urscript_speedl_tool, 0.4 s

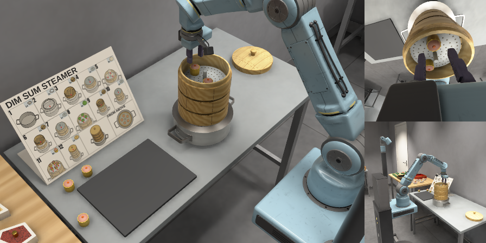R 33 791 1088, 0 100 0, 70 0 72, 41. Base. Camera 1085, 0 70 71, 100 -1 0

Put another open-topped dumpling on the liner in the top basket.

speedl(in_tool([-0.001, -0.001, -0.021, 0.00, 0.00, 0.00]), a=5)
rq_move(109)
set_base([0.000, 0.000, 0.000])
